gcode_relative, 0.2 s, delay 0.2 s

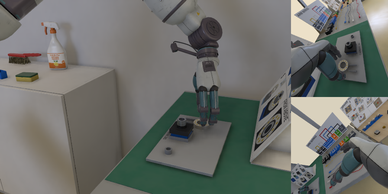R 701 -41 281, -9 93 -36, 93 -5 -36, 119, tips 21 -14 152, 30 130 154, 6 130 155. L 479 732 51, 0 0 -100, -79 62 0, 66, tips 21 -15 153, 33 -101 154, 9 -101 154. Camera 942 123 406, -72 59 -37, 64 76 -4

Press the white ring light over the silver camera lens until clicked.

T1 G91 G1 X0.0 Y-0.1 Z0.0
T2 G91 G1 X-0.1 Y-2.1 Z-3.5 A0.0 B0.0 C0.0 S66.1
